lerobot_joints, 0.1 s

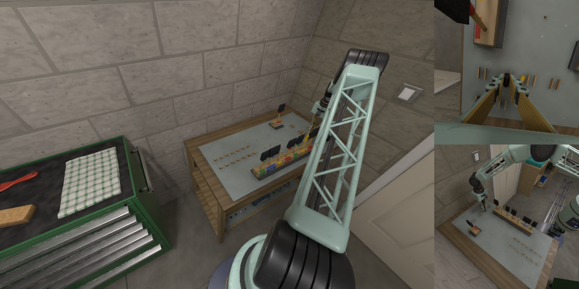R joints 60 69 57 0 54 -152, 537 -893 70, 0 0 -100, 100 2 0, 16. Torso joints 187. Base. Camera 52 171 860, 63 -34 -70, -48 -88 0
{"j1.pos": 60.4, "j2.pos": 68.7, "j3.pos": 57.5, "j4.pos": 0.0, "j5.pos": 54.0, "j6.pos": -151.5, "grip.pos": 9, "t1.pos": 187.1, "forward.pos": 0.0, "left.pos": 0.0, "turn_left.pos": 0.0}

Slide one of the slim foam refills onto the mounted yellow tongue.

{"j1.pos": 60.4, "j2.pos": 68.3, "j3.pos": 57.5, "j4.pos": 0.0, "j5.pos": 54.3, "j6.pos": -151.3, "grip.pos": 0, "t1.pos": 187.1, "forward.pos": 0.0, "left.pos": 0.0, "turn_left.pos": 0.0}
